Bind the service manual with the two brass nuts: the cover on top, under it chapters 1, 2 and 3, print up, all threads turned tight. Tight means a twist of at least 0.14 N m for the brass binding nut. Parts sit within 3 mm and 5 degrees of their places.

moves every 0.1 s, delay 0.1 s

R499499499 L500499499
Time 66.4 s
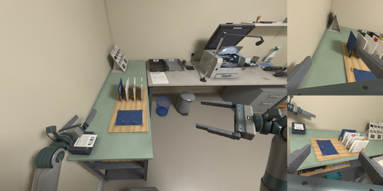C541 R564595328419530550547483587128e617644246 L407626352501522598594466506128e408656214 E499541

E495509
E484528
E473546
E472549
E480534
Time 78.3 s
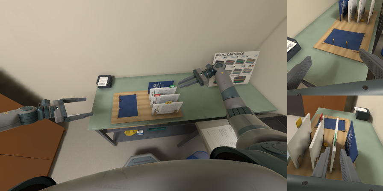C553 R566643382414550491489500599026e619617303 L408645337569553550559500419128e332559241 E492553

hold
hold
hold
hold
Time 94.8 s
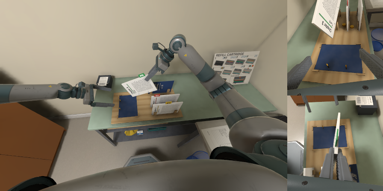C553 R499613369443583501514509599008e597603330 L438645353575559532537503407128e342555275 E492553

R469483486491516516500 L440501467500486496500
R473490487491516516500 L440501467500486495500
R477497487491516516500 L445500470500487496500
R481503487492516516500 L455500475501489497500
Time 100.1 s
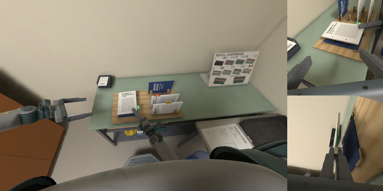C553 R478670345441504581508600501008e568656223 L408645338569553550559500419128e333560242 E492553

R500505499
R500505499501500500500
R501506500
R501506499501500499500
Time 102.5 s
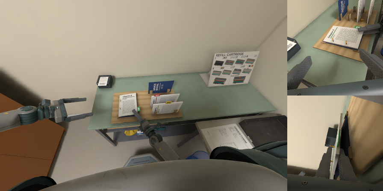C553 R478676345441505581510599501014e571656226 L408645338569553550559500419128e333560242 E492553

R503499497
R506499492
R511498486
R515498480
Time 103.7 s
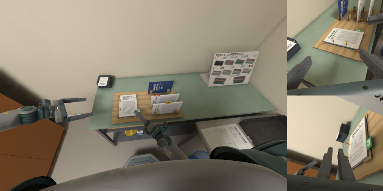C553 R483653335430499571518597519015e587652225 L408645338569553550559500419128e333560242 E492553

R502435498516484491500
R509440497516484490500
R517447497516484489500
R525453498515485488500
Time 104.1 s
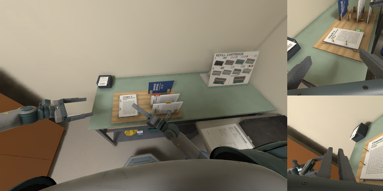C553 R483634335419496558522590537015e597651236 L408645338569553550559500419128e333560242 E492553

R533460498514485487500
R540466498514485487500e582436564
R544473498513485487500e581425557
R543478499512487488500e571421546
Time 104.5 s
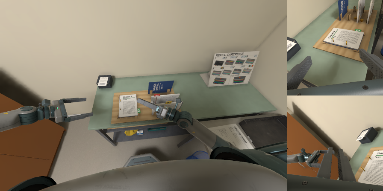C553 R492620334410500543527579556015e621637257 L408645338569553550559500419128e332560241 E492553

R542482499510489488500e560421536
R542484500510490488500e547432520
R546483500511489487500e537444505
R549481499512487487500e529455494
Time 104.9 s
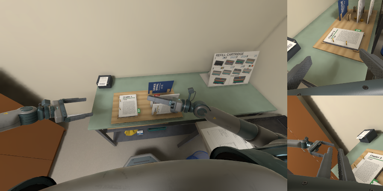C553 R508614334405511530529565570015e646607269 L408645337569553550559500419128e332560241 E492553

R552481499512486486500e525460490
R553485499513485486500e520464490
R553492501514485486500
R553501504514485487500
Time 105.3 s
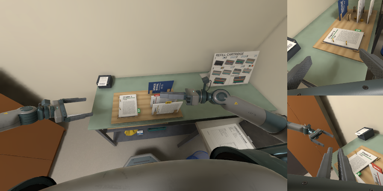C553 R525609335404523517527550583015e654593266 L408645337569553550559500419128e332560241 E492553

R553511507514485488500
R553522509515484489500
R552532512515484490500
R550542514516484491500
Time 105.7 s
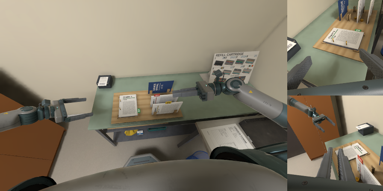C553 R540611337406534507519534592015e655590265 L408645337569553550559500419128e332560241 E492553

R548549515515485492500
R546554516515485492500
R544556516515486492500
R540553515514487492500
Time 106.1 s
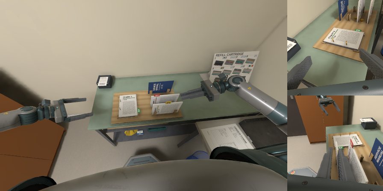C553 R556626342409542497504515599015e652596266 L407645337569553550559500419128e332560241 E492553

R533545512511489494500
R523532508508492495500
R512518504
hold
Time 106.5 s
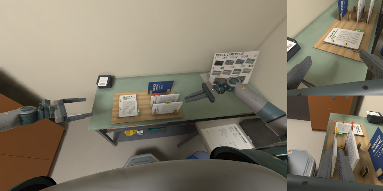C553 R569642347413549491490501600015e648602270 L407645337568553550559500419128e332560241 E492553

hold
hold
hold
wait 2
R500500499
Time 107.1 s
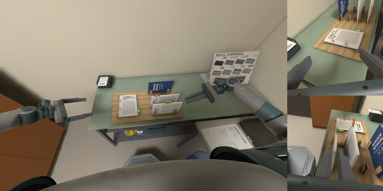C553 R569643347414550491490500599015e648602271 L408645337569553550559500419128e332560241 E492553

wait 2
R493508498500500500511
R485517497
R477524497
R474525496
R477522497501500500500
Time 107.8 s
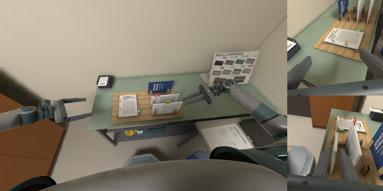C553 R564648347414550491490500599026e645607271 L407645337569553550559500419128e332560241 E492553

R482517497
R490510498
hold
hold
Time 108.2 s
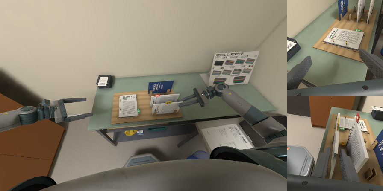C553 R559654346414550491489500599026e643611271 L408645337569553550559500419128e332560241 E492553

hold
hold
R500499499500500500474
hold
hold
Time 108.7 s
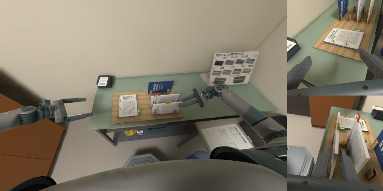C553 R559654346414550491490500599007e642611271 L408645337569553550559500419128e332560241 E492553

hold
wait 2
R500493499
R500483499
R500469499
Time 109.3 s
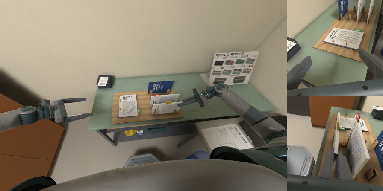C553 R559654346414550491490500599008e642611271 L408645337569553550559500419128e332560241 E492553

R499456498
R490450497498502503500
R476450496495506506500
R461457495493511510500
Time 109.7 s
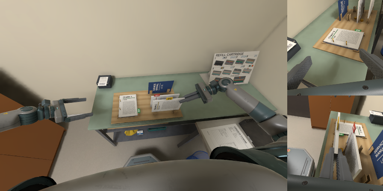C553 R557640346414550492491501600008e646605272 L408645337569553550559500419128e332560241 E492553

R451465494491514513500
R446471493490515514500
R444474493489516515500
R444475493489516515500
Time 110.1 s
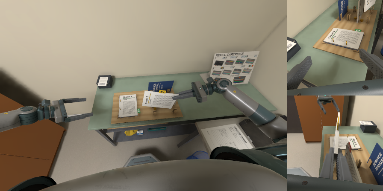C553 R539628344407536503508512599008e645608269 L408645337569553550559500419128e332560241 E492553

R444476494489516515500
R445478495489516514500
R446481495488516513500
R447484496487516512500
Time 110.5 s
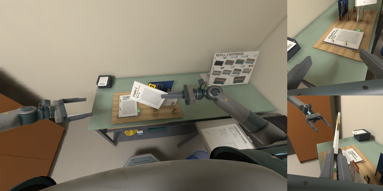C553 R520621343404524518524527593008e641614268 L408645337569553550559500419128e332560241 E492553

R447486496486515512500
R448489497486515511500e470532510
R449491497485514511500e453550501
R450493498484514510500e434565491
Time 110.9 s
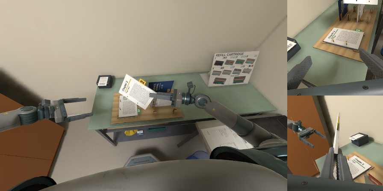C553 R503618342406517531535545582008e633623270 L408645337569553550559500419128e332560241 E492553

R451496499483514510500e420570483
R453498500483514509500e411566479
R454500501483514509500e405558476
R457503501483514509500e405548472
